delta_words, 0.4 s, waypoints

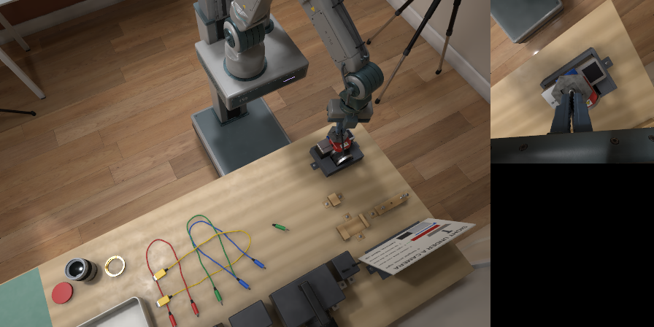R 268 849 488, 1 100 0, 100 -1 -3, 4. Base. Camera 1841, -2 91 41, 100 2 0

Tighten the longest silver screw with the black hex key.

R down 3 away 1 cw 2 close 4 B500500500
